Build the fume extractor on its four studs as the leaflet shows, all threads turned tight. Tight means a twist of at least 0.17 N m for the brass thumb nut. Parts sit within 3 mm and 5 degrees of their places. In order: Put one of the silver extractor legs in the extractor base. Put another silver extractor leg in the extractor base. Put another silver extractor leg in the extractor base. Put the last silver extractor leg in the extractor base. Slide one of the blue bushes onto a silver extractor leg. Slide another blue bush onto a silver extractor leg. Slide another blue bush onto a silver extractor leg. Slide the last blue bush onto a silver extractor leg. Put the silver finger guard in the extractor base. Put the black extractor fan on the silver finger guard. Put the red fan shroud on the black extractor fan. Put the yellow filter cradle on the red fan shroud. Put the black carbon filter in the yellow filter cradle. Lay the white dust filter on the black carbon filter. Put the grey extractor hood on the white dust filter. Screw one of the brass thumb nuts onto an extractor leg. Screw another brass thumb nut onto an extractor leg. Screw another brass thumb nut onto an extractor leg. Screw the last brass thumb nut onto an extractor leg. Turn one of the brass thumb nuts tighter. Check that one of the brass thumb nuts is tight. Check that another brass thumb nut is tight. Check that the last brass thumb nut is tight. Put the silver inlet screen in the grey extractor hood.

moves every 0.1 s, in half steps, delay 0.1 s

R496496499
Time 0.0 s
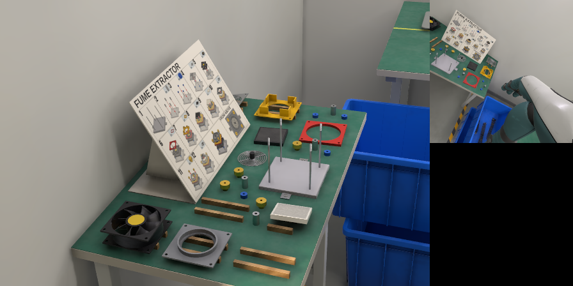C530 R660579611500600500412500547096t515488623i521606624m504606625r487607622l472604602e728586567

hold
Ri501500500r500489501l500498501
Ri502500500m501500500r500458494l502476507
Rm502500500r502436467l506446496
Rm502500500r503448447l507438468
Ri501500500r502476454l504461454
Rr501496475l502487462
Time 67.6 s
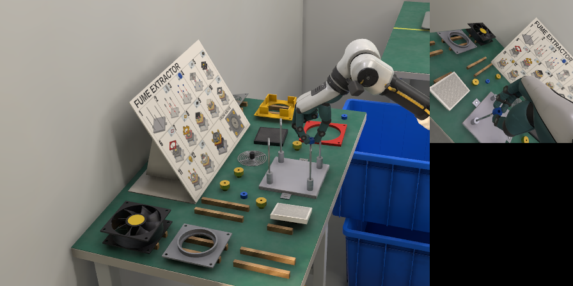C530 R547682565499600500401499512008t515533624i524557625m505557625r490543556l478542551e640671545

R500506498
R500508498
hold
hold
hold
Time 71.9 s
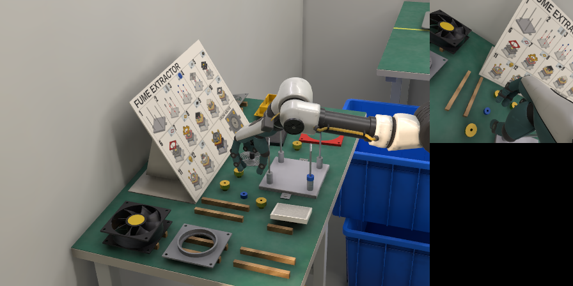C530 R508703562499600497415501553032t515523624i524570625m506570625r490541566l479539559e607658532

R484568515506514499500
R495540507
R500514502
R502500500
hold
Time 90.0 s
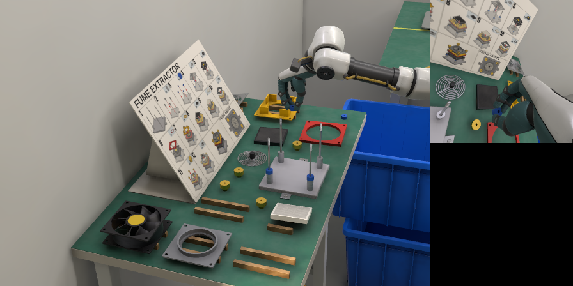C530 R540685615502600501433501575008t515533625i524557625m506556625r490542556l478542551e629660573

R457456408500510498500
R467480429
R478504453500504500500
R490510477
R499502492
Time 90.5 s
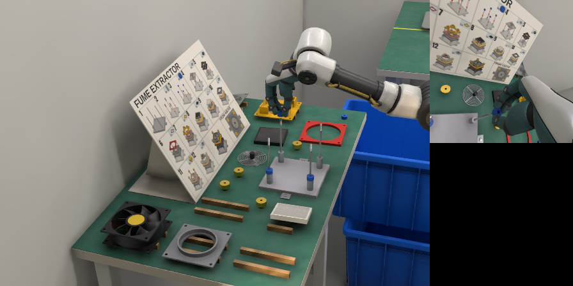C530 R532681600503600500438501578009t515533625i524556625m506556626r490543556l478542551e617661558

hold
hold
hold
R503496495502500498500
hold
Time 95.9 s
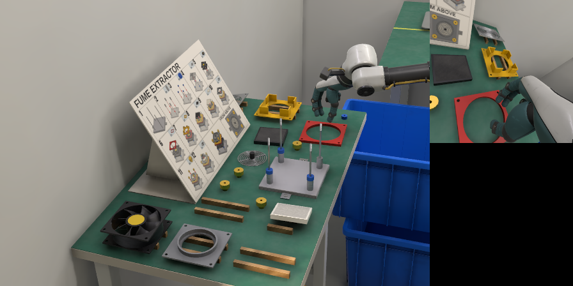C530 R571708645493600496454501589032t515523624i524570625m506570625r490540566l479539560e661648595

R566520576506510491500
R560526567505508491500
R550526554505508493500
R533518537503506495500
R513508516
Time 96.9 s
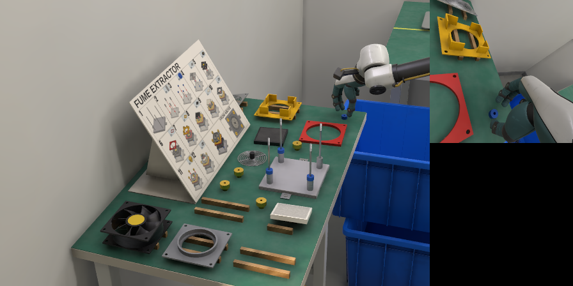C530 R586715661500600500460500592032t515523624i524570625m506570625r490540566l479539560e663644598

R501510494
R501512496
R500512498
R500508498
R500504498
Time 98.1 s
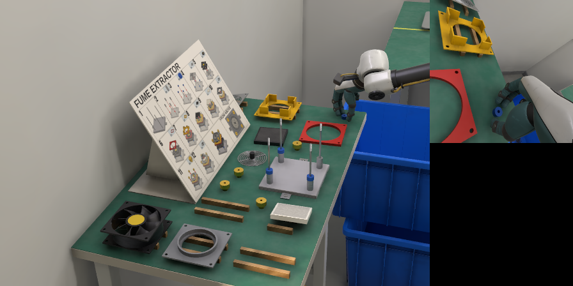C530 R586719661500600500460500592024t515527624i524566625m506566625r490540566l479539560e661646596

Rt500503500i500495500m500495500
Ri500495500m500495500
Rt500503500i500494500m500495500
Rt500503500i500494500m500495500
Rt500504501i500494500m500495500
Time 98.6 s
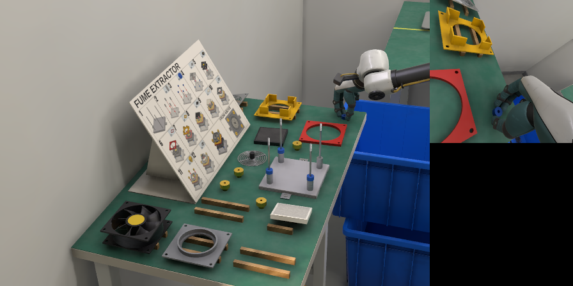C530 R586719661500600500460500592013t515530624i524559626m506559626r490540566l479539560e661646596

Rt500501500i500498499m500499499
Rt500505498i499497498m500498498r500500499l500500499
Rt501510497i499496498m500497498r500500497l501500497
Rt501512496i499495498m500495498
Rr500500497
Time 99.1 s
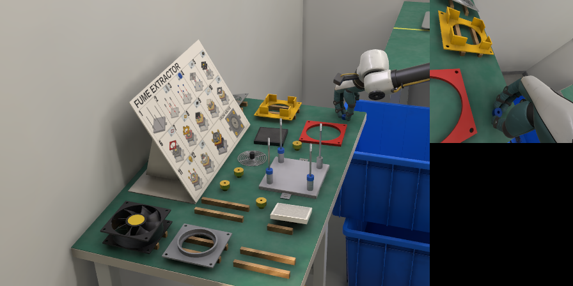C530 R586719661500600500460500592011t515531624i524557625m506557625r490540564l479539558e661646596

R500496498t501511497i499494498m500494498r500500497l501500497
R500492498
R500484498r500500497
R500476498r500500497l500500498
R500472498
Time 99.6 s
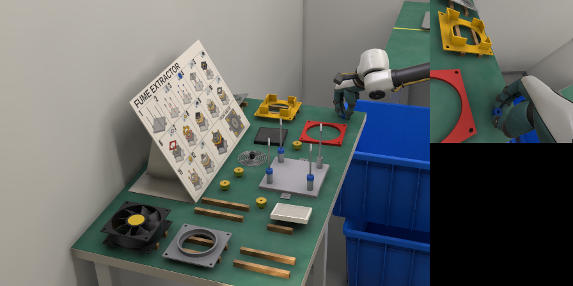C530 R586717661500600500461500592010t515532624i524557625m507557625r491540560l480539555e663645597

R500472498
R500478498r499501498l500501498
hold
hold
hold
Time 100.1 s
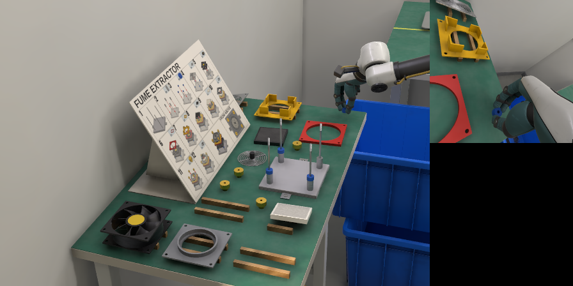C530 R586713661500600500460500592010t515532624i524557625m507557625r490540557l479540552e664642599

Rt502511497r500502499l500501499
hold
R498496498
hold
hold
hold
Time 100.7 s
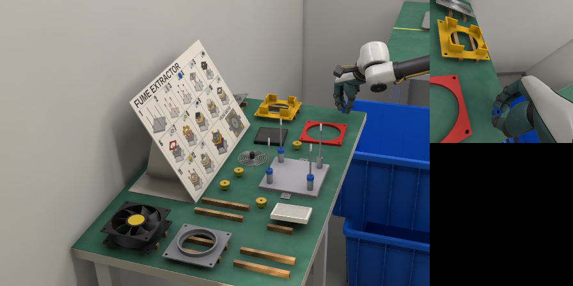C530 R586713661500600500460500592010t516532624i524557625m507556625r490542556l478541551e664642599

R493488481502498500500
R485478462502496500500
R477466439500494500500
R470458424500492500500
R466452413500490500500
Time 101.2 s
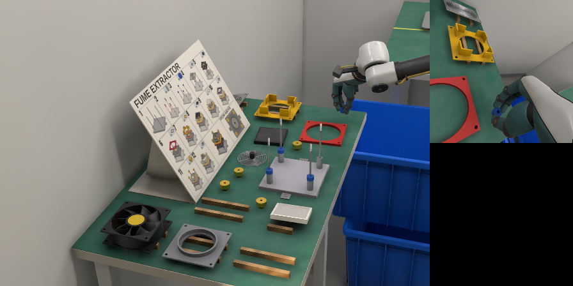C530 R582708652500600501458499591010t516532624i524557625m507556625r490542556l478541551e667641599

R464452409500490500500
R464452409500490500500
R462452409500490500500
R462452409500490500500
R462452409500490500500
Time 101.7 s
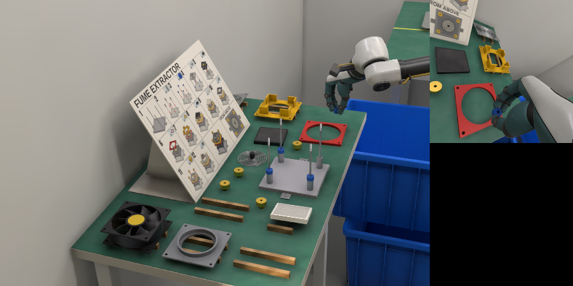C530 R573696630499600501450498586010t516532624i524557625m507556625r490542556l478541551e666647594

R464454411500490500500
R464454409500490500500
R464454409500490500500
R461454407500490500500
R462458409500492500500t500512497m499496498r500501500l500501500
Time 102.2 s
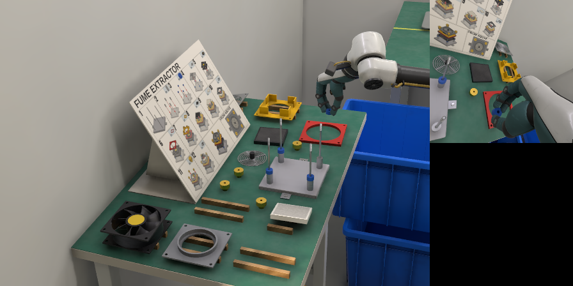C530 R563685607499600502442498582010t516532624i524557625m507556625r490542556l478541551e653663574

R463464415500492500500
R472486434500494500500
R482506456500496500500
R493512481
R499504494500498500500
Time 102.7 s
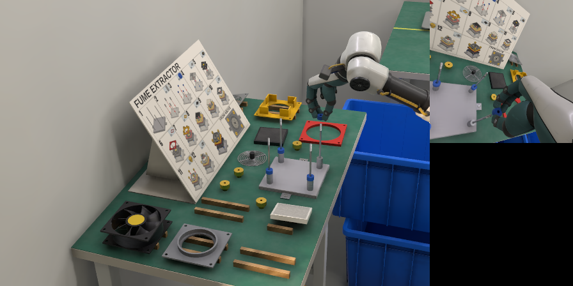C530 R556681590499600502438498579010t516532624i524557625m506557625r490543556l478542551e642670555

hold
hold
hold
R503498495500500502500
R505498495501500504500
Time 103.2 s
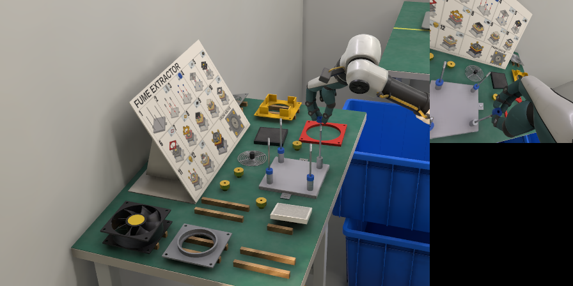C530 R556681590499600502438498578010t516532624i524557625m506557625r490543556l478542551e642670555

R503500495501500504500
R502502498
R500504498
R500504498
R500506498
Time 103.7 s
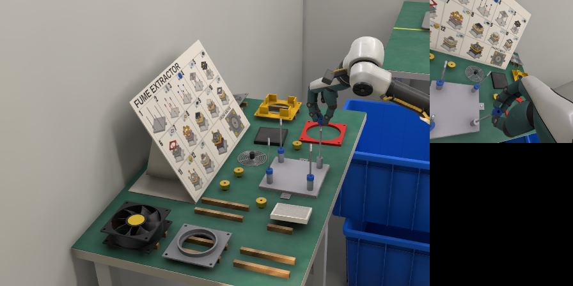C530 R557682590496600502438496578010t516532624i524557625m506557625r490543556l478542551e644670554

R502508498
hold
R500500498
hold
hold
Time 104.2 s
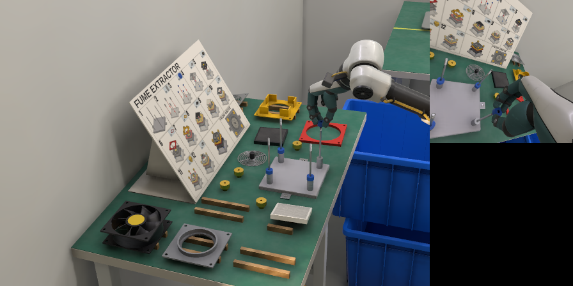C530 R557684590497600502438496578009t516533624i524557625m506557625r490543556l478542551e645670554

hold
R500512498
R502528498498500502500
R502544498494500509500
R504554501487500517500
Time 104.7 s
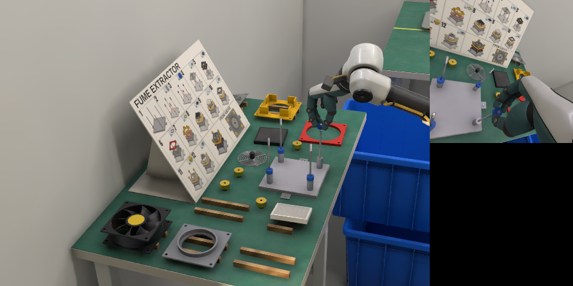C530 R557688590495600501438496578009t516533624i524557625m506557625r490543556l478542551e648670554

R507560503482500524500t499511496
R507560503480498524500
R504556501483498519500
R502550500490500512500
R500538498495500507500
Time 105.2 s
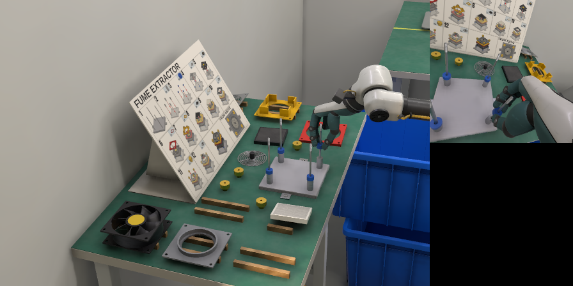C530 R557703590478597487438497578008t515533624i525558625m506556625r490543556l478542551e662668560

R499526496t500507498i499495499m500497499
R500514498t500503500i500498500m500499500
Rt500499500i500501500m500501500
R500500498t500497500i500504500m500503500
Rt500495500i500505500m500505500
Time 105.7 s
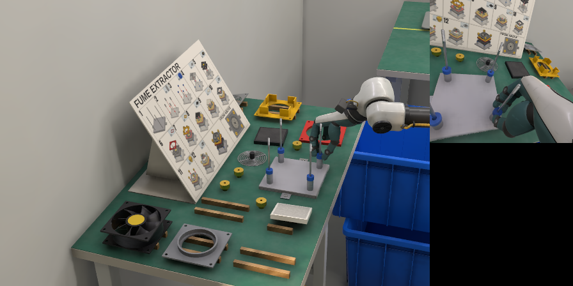C530 R557708590476596485438497578011t514532624i525559626m506557625r490543556l478542551e663668560

Rt501491500i500511499m500511500r500498503l500498504
Rt501495500i499508499r500497504l500499503
Rt500498500i499505499m500506500r500499505l501498506
Ri499501500r500499503l501500503
Rl500500503
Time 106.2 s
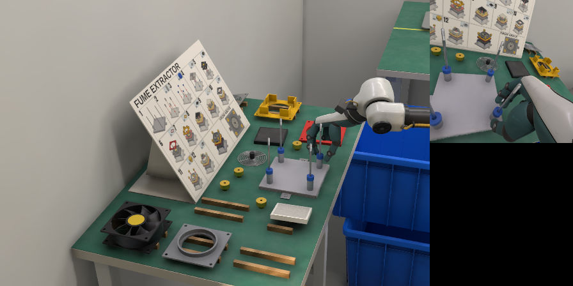C530 R557709590476596485438497578028t515525624i524568625m506568625r490541561l478540555e663668559

Rr500500502l500500502
Ri500499500r500500502
hold
Rr500500502l501500501
Rr500500502
Rr500500502
R506494511502500498500l500499501
R520488535503498495500
